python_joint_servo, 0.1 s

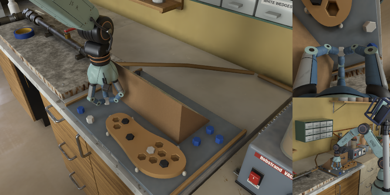R joints -3 24 104 -1 44 -105, 469 27 36, 0 0 -100, -33 94 0, 15, tips 0 -16 132, 13 7 132, -13 8 132. Torso joints 271. Base. Camera 17 -454 554, 64 46 -62, 57 -82 -2
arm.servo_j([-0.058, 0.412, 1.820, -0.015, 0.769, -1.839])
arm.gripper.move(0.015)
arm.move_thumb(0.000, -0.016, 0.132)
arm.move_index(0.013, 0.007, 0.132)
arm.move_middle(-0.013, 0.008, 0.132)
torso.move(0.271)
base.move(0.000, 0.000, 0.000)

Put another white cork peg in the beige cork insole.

arm.servo_j([-0.057, 0.370, 1.819, -0.014, 0.813, -1.840])
arm.gripper.move(0.000)
arm.move_thumb(0.000, -0.009, 0.127)
arm.move_index(0.004, 0.002, 0.125)
arm.move_middle(-0.003, 0.002, 0.125)
